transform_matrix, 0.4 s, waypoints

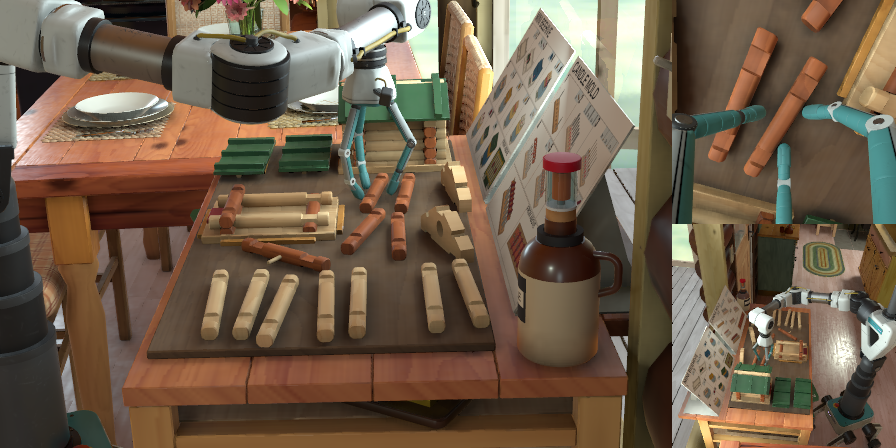R 592 -235 30, 0 0 -100, -82 58 0, 46, tips 0 -29 200, 26 15 200, -26 15 200. Base. Camera -116 -1828 620, 35 87 -35, 92 -39 -4
matrix: -0.576 -0.817 -0.003 0.592 -0.817 0.576 -0.004 -0.235 0.005 0.000 -1.000 0.030; gripper: 0.046; thumb: 0.000 -0.029 0.200; index: 0.026 0.015 0.200; middle: -0.026 0.015 0.200
base: 0.000 0.000 0.000

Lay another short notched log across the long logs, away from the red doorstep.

matrix: -0.576 -0.817 -0.001 0.592 -0.817 0.576 -0.003 -0.235 0.003 -0.001 -1.000 0.029; gripper: 0.039; thumb: 0.000 -0.026 0.202; index: 0.022 0.012 0.200; middle: -0.022 0.012 0.200
